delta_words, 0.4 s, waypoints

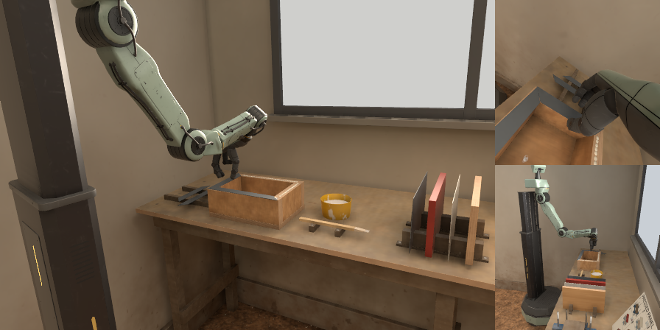R -108 441 1479, -4 100 -3, -86 -2 52, 38, tips 19 28 148, 31 85 150, 8 85 150, -13 48 79. Base. Camera 580, -1 27 96, 100 6 0

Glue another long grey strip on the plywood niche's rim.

R left 92 up 3 away 80 tipaway 1 cw 1 close 1t499500500i500499500m500501499r500500501
